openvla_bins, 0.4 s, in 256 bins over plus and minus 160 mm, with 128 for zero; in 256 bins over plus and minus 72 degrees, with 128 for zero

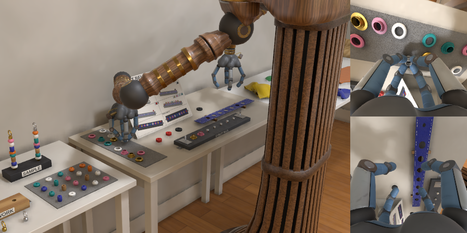R 301 -184 2599, -1 93 37, 3 37 -93, 96, tips 0 -58 179, 58 0 178, 0 58 178, -58 0 178. L -241 97 2173, -1 93 38, -97 9 -23, 17, tips 0 18 179, 19 0 179, 0 -19 179, -18 0 179. Base. Camera 942, 1 -93 -38

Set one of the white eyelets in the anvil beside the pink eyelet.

128 128 128 128 128 128 125 128 128 128 128 128 128 128 128 128 128 128 128 158 102 104 128 129 128 3 128 128 128 128 128 128 128 128 128 128 128 128 128 128 128
